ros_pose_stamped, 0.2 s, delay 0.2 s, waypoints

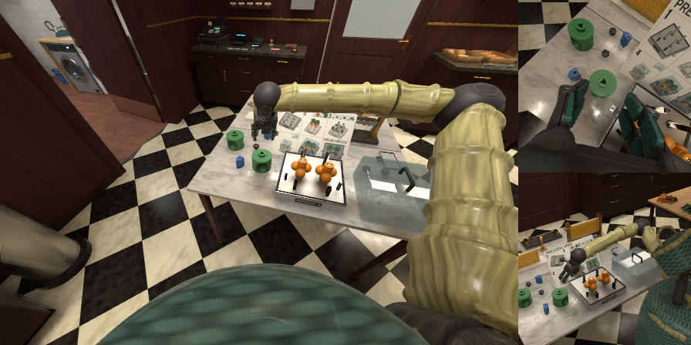R 744 -88 278, 49 -2 -87, -3 -100 0, 62. Base. Camera 124 -9 699, 68 -7 -73, -10 -100 0
pose: {position: {x: 0.7440, y: -0.0875, z: 0.2783}, orientation: {x: 0.967, y: -0.016, z: 0.254, w: 0.006}}
gripper: {position: 0.0617}
base: {forward: 0.0000, left: 0.0000, turn_left: 0.000}

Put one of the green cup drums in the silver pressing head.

pose: {position: {x: 0.7487, y: -0.0869, z: 0.2743}, orientation: {x: 0.968, y: -0.013, z: 0.249, w: 0.005}}
base: {forward: 0.0809, left: 0.0000, turn_left: -0.001}
